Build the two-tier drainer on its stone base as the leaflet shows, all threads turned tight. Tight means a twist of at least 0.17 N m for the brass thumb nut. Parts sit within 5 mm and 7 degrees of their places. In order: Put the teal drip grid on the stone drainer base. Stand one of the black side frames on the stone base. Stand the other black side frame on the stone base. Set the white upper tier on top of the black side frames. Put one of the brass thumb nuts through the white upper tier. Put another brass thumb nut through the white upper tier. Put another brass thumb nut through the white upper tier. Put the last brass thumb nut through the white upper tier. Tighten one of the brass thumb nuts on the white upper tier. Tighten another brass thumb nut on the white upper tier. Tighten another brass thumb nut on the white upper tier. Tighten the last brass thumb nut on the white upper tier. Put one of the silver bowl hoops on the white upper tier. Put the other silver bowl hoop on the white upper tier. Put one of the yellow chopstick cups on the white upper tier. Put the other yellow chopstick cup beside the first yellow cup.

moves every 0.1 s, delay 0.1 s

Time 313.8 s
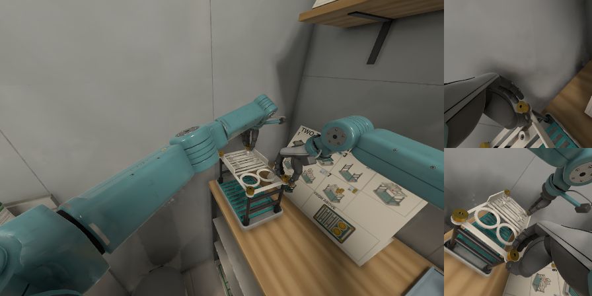C529 R553577346500600500466499594032t515523624i524570625m507570625e588538256 L531577399500600500528500404032t516477624i524430625m507430625e485539324 E534529

L499500500
hold
hold
hold
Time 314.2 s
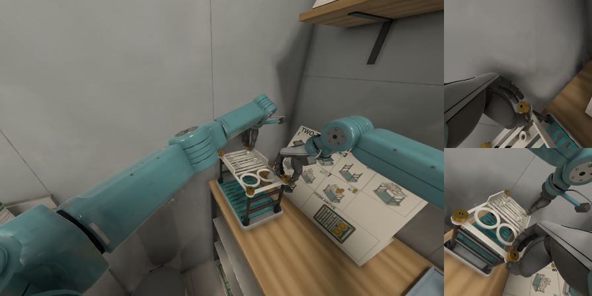C529 R553577346500600500466499594032t515523624i524570625m507570625e588538256 L530577399500600500528500404032t516477624i524430625m507430625e484539325 E534529

R500501500t500504500i500498500m500496500 L500502500t499498500i500502500m500503500
R500502500t500505500i500496500m500495500 L500503500t499496500i500504500m500504500
R500502500m500495500 Lm500504500
Rt500504500i500496500m500495500 L500500500500501500500t500496500i500504500m500504500
R500500500500501500500t500504500i500496500m500495500 Lt500497500i500504500m500504500
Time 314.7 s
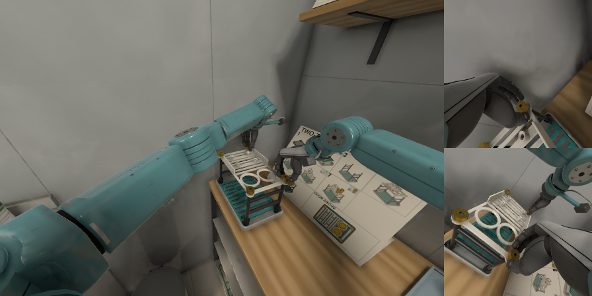C529 R553577346500600500466499594024t515527624i524567625m507566625e588538256 L530577399500600500528500404026t515474624i524433625m507433625e484540325 E534529

Rt500501500m500494499 Lt500497500i500504500m500504500
R500500500500501500500t500498500i500496500m500500499 Lt500497500i500502500m500504500
R500501500500502500500i500496500 L501500500500501500500t500501500i500501500m499500500
R500500500500510500500i500496500 Lt501494499i499503499m499502499
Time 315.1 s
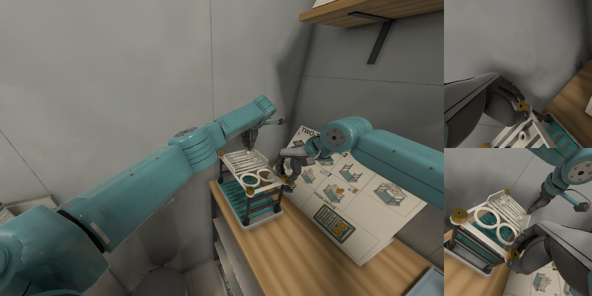C529 R553577346499600500467499594021t515527624i524563625m507563626e588538256 L530577399500600500527500404020t515471624i524436625m507437625e484540325 E534529

R500500500500520500500i500498500 L500501500500502500500t501487496i499506498m499505497
R501500500499532500500t501507499m499497499 L500500500500510500500t502482495i499509498m500508497
R500500499499540500500t501513497i499496498m499494498 L500500500500520500500t502484495i499508498
R500500500500544500500t502519495i498492497m499491497e481484508 L499500500500531500500i499509497m500508497
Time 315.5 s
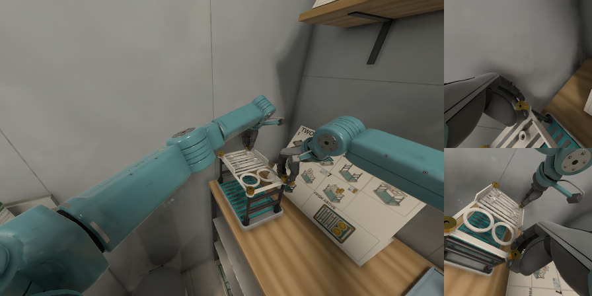C529 R553578346499600500494500600020t515527624i524561625m507564625e587535256 L530577399500600500521500402017t515469624i524437625m506437624e481541327 E534529

R500500500500545500500t501511497i499494498m500494498 L500500500500540500500t501484495i498508497
R500499500500545500500 L500500500500544500500t500484495
R500499500500542500500e463502514 L500500500500545500500
R500499500500527500500 L500500500500545500500
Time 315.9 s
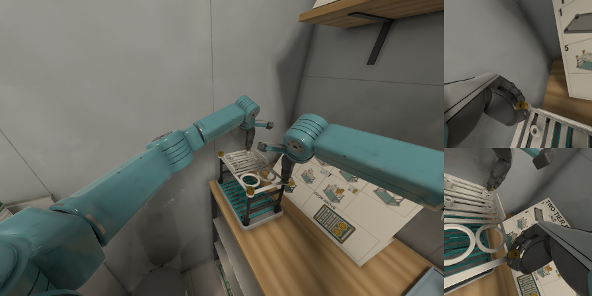C529 R553578346499600500548501587017t515530624i524561625m506562625e576531261 L530578399499600500476500403016t516469624i524438625m506438624e467545332 E534529

L500500500500541500500
L501499500500526499500
hold
L501500500500502500500
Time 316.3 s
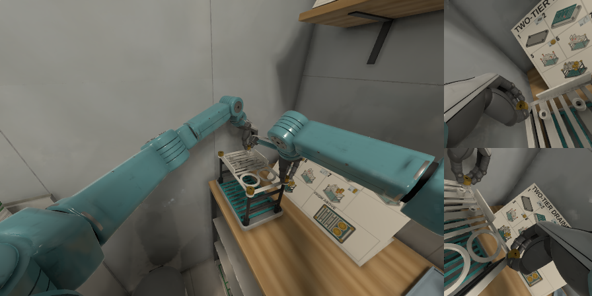C529 R553578345499600500574501568017t515530624i524561625m506562625e569531263 L530577399500600500425500434016t516469624i524438625m506438624e465545332 E534529

hold
hold
Rt501508498i499496499m500496499 Lt499488496i499506498m500505498
Rt500503500i500499500m500499500 L501499500500499501500t500496499i500502500m500502500
R500499500500498500500t500499500i500501500m500501500 L500498500500498501500t500501500i500499500m500499500
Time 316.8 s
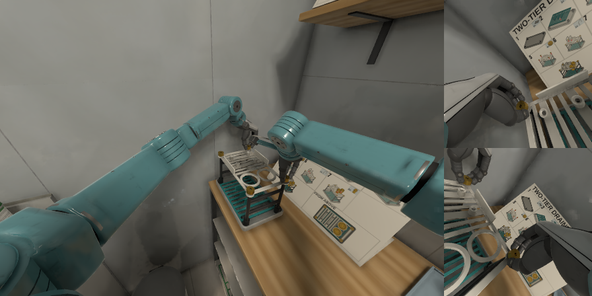C529 R553578346499600500573501568017t515530624i524561625m506563625e569531263 L530577399501600500422500437016t516470624i524438625m506438624e465545332 E534529

R501498500500495500500t500499500i500501500 L500498499500495500500t500501500i500498500
R500498500500488500500t500498500i500502500m500502500 L500498499501488500500t500501500i500498500m500498500
R500499500500479500500t500498500i500503500m500503500 L500499500501479500500t500502500i500497500m500498500e493499502
R500500499500469500500t500495500i500507500m500506500 L500500500500468500500t500504500i500495500m500495500
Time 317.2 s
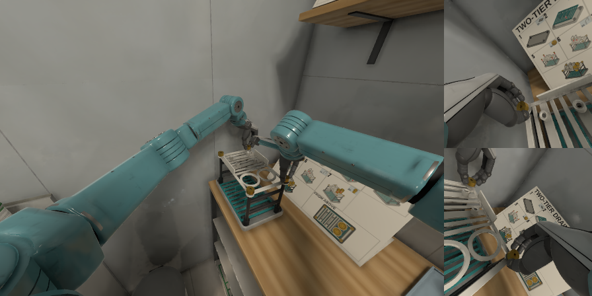C529 R553577346500600500567500574021t515528624i525563625m506564625e572531262 L530577398500600500428500430021t516472624i524436625m506436625e464546332 E534529

R500500499500461500500 L500500500500461500500t500505500i500495500m500494500
R500500500500457501500t500497500i499505500 L501500500500457500500t500503500
R501501500500456501500 L501500500500456500500i500498500
R501500500501459500500 L500500500500459500500
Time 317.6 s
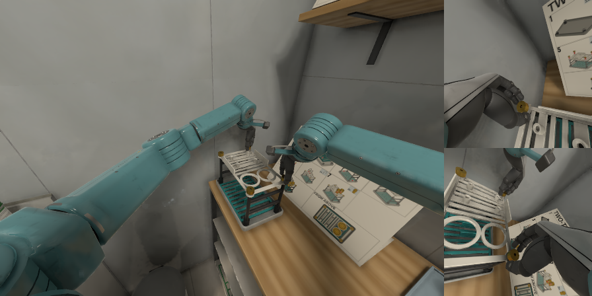C529 R553577346500600499520501598031t515523624i524569625m506570625e584534258 L530577399500600500473500404030t516476624i524431625m506431625e467544332 E534529

R501500500501462500500 L500500500500462500500
R500500500500473500500 L500499500500472500500m501500500
R500500500500487500500
L500500500500497500500
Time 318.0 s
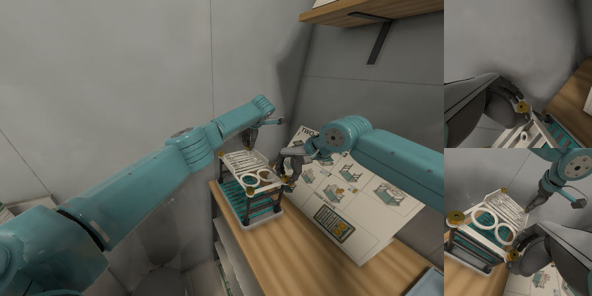C529 R553577346499600500469500595032t515523624i524570625m506570625e587539257 L530577399500600500526500403031t516476624i524430625m506430625e483540325 E534529

hold
hold
Rt500501500i500499500
R500501500t500506500i500495500m500495500 L499502500t500496500i500504500m500504500
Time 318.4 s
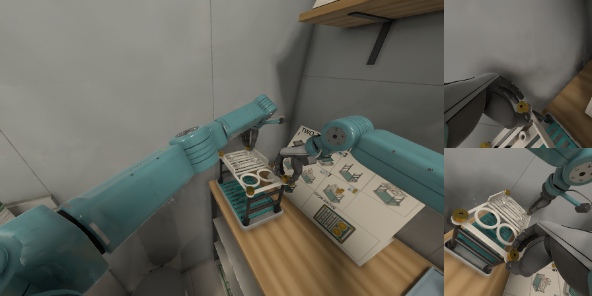C529 R553577346499600500466500594032t515523624i524570625m506570625e587540257 L531577399500600500529500404031t516477624i524430625m507430625e485539325 E534529

R500503500 L499503500
Ri500495500m500495500 Lt499496500i500504500m500504500
R500501500500501500500t500504500i500495500m500495500 L501500500500501500500t499496500i500504500m500505500
Rt500499500i500495500m500495500 Li500504500
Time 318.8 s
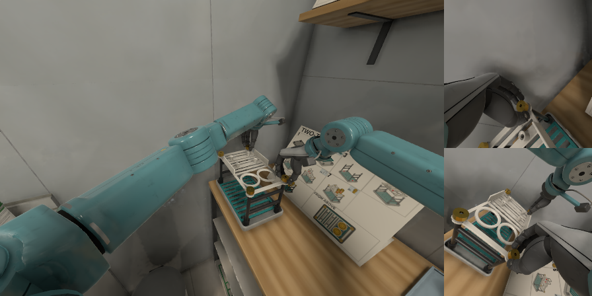C529 R553578345500600500466500594023t515528624i524566625m506565625e587540257 L530578399500600500528500404024t516473624i524434625m507433625e484540325 E534529

Ri500495500m500495500 L500500500500501500500t500497500i500504500m500505500
R500500500500501500500t501504499i500498499m500499499 Lt500501500i500504500m500499500
R500500500500502500500t501512497i499496498m500497498 L500500500500502500500t501496499i500501500m499502499
R501500500500510500500t502519495i499494498m500494497 L500500500500510500500t501489497i499504499m499505498
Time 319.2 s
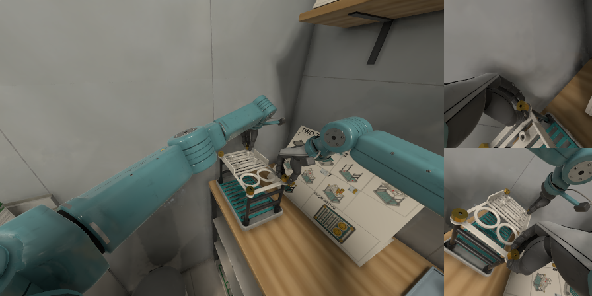C529 R553578346499600500467500594020t515527624i524562626m506562626e587540256 L530578399500600500527500404019t515471624i524437625m507436626e484540325 E534529

R500500500500520500500t502520494i499492497m500492496e502490499 L500500500500520500500t501487496i499504498m499507497
R500500500500532500500 L500500500500532500500t501489497i499505498m500506498e462509515
R500500500500540500500i498491497 L500500500500540500500t500489497i499506498m500507498
R499499500500544500500m499492497 L500500500500544500500t500488497
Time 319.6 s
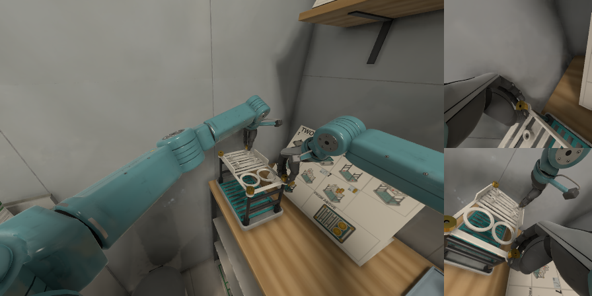C529 R553578345500600500494500600016t515530624i525562625m507562625e587536256 L530577399500600500500500400017t516469624i524438625m506437625e473543330 E534529

R500499501500545500500 L500500500499545500500t500486496i499507498m500507497
R500499501500545500500 L500500500499545500500
R500499500500542500500 L500500500500542499500t500485496m500508497
R500499500500527500500 L500500500501527499500t501483495i499508498
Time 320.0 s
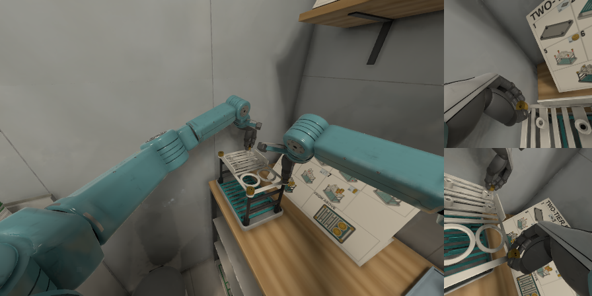C529 R553578346500600500548500588017t514530624i524562625m506562625e577533261 L530578399499600500446499416016t515469624i524438625m506437625e464545332 E534529

hold
Lt500486495i499506498m500507497
Lt500489497i499504499m500506498
Rt502513496i499494498m500494497 Lt500491498m500505499
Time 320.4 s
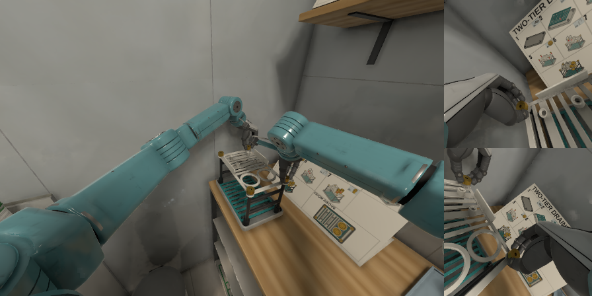C529 R553578346500600500573500568017t514530624i524562625m506562625e570533264 L530578399500600501422501437016t515470624i524439625m506438625e465545332 E534529

Rt501505499i500498499m500498499 Lt500497500i500501500m500502500
Rt500499500i500501500m500501500 Lt501500500i500499500m500499500
R500498500500498500500t500499500i500501500m500501500 L500499500500498500500t500501500
R500498500500495500500t500498500i500502500m500502500 L500498500500495500500t500501500i500498500m500498500
R500498500500488500500t500498500i500502500m500502500e513496495 L500498500500488500500t500502500i500498500m500498500
R500499499500480501500t500495500i500506500m500506500 L500499500500479500500t500505500i500493500m500494500
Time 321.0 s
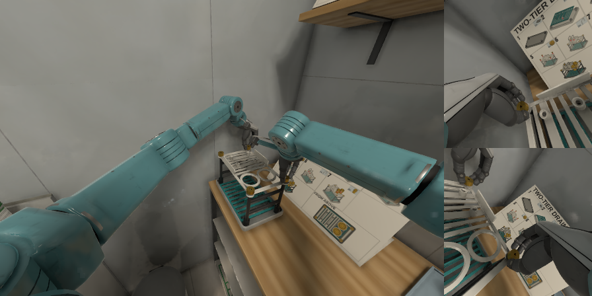C529 R553577346500600500571500571021t514528624i524564625m506564625e571532263 L530577399500600501425501434020t515472625i524437625m506436626e464545332 E534529

R500500500500469501500 L500500500499469500500t500505500e499497500
R500501500500460500500 L501500500499461500500t500503500
R501500500500457500500t501499500 L501500499500457500500
R501501499500457500500i500501500 L501500500501456500500
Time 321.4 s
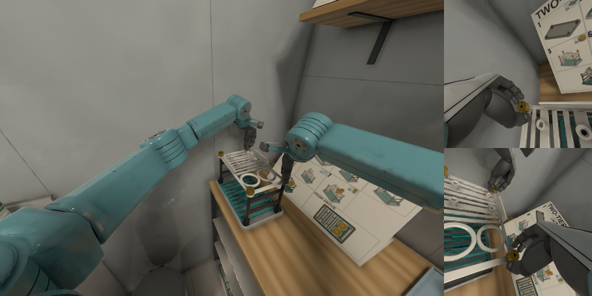C529 R553577346500600500535500594031t514524624i524569625m506569625e581533259 L530577399500600500458500409031t515476625i524430625m506430626e465544332 E534529

R500500500501459500500 L500499501501459500500
R500500500501462500500 L500500500500462500500
R500500500500472500500e500506501 L500500499500472500500
R501500500500487500500 L500500499500487500500
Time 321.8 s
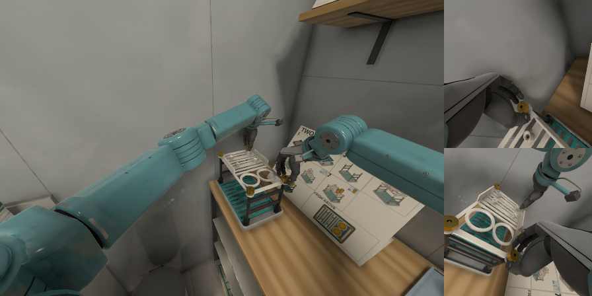C529 R553577346500600500483500599032t515523624i524570625m506570625e588539256 L530577399500600500510500401031t515476625i524430625m506430626e479541327 E534529

hold
R499500500500500500500
hold
L501501500
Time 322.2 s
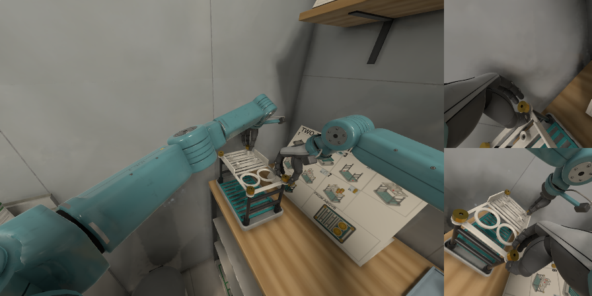C529 R553576345499600500466500594032t515523624i524570625m506570625e587538256 L530576399500600500528500404031t515476625i524430625m506430626e484539325 E534529

Rt500503500i500497500m500497500 Lt500495500i499503500m500504500
R500502500t500505500i500496500m500495500 L500502500t500493500i499505500m500506500
Ri500496500 L500502500
R501502500500501500500t500504500i500496500m500495500 Lt500495500i500505500m500506500
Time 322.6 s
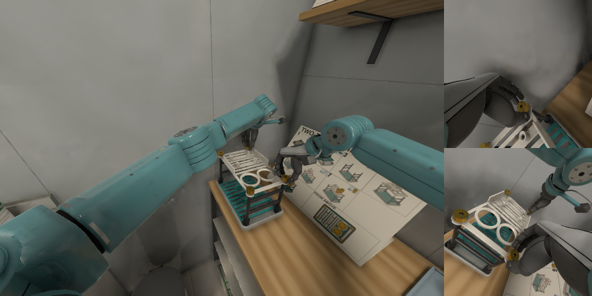C529 R553577345499600500466500594027t515525624i524568625m506568625e587539256 L530577399500600500528500404025t515473625i524432625m506433626e484539325 E534529

Rt500504500i500496500m500495500 Lt500500499i500505500m500506500
Rt500499500i500496500m500495500 L500501500500501500500i500505500m500501499
Ri500495500m501500500 Lt500495499i500501499m500503498
R500500500500501500500i500495500m500501500 Lt501487497i499503498m500506497
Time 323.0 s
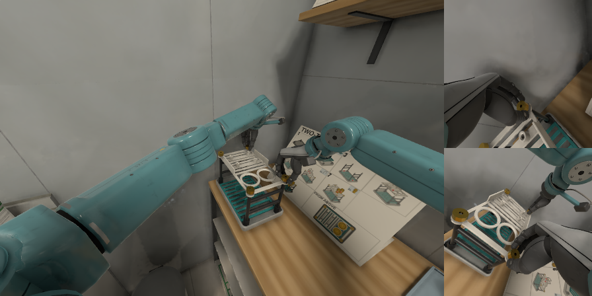C529 R553577345499600500466500594020t515528625i524564625m506563626e588539256 L530577399500600500528500404020t515471625i524437626m506437627e483540325 E534529

R500500500500503500500t500505499i499499500m500497499 L500500500500503500500t502481495i499506498m500509497
R500500500500511500500t501512498i499497499m500494498 L500500500500511500500t501486496i499506498m500507497
R500500500500521500500t501512497i498496498 L500500500500521500500
R500500500499533500500t501512497i499495498m500493498 L500500500500533500500m500508497e464508515
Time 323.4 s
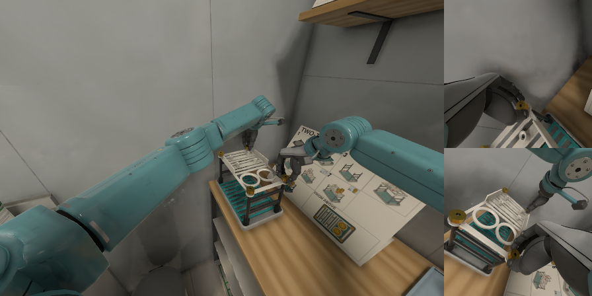C529 R553577346499600500470499595020t515528624i524562626m506563626e588538256 L530577399500600500524500403017t516469624i524437625m506437625e480541327 E534529

R500500500499541500500t501512497i499495498m499493497 L500500500500541500500i499505499m500507498
R500500500500544500500m499492497 L500500500500544500500
R500500500500545500500 L500500500499544500500
R500500500500545500500t501512497i499494498e465489513 L501500500499545500500
